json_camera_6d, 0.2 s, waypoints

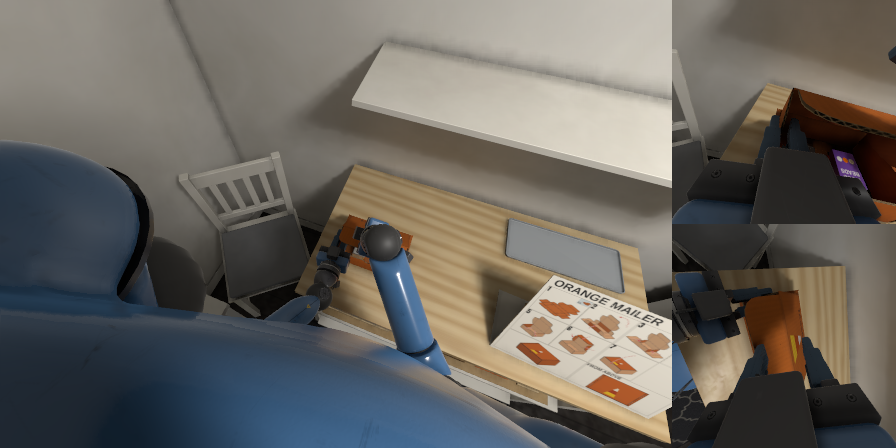R 88 34 764, -2 -1 100, 33 -94 -1, 50. L 23 38 877, 31 -73 60, 95 24 -20, 14. Base. Camera 898, 0 -49 -87
{"right": {"position": [0.088, 0.034, 0.764], "rotation": [-0.945, -0.327, -0.027, 0.327, -0.945, -0.007], "gripper": 0.050}, "left": {"position": [0.023, 0.038, 0.877], "rotation": [-0.007, -0.635, -0.772, 0.950, 0.238, -0.204], "gripper": 0.014}, "base": [0.000, 0.000, 0.000]}

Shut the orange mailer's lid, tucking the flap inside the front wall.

{"right": {"position": [0.088, 0.034, 0.765], "rotation": [-0.945, -0.327, -0.027, 0.327, -0.945, -0.007], "gripper": 0.050}, "left": {"position": [0.023, 0.038, 0.877], "rotation": [-0.009, -0.635, -0.773, 0.950, 0.237, -0.206], "gripper": 0.026}, "base": [0.000, 0.000, 0.000]}
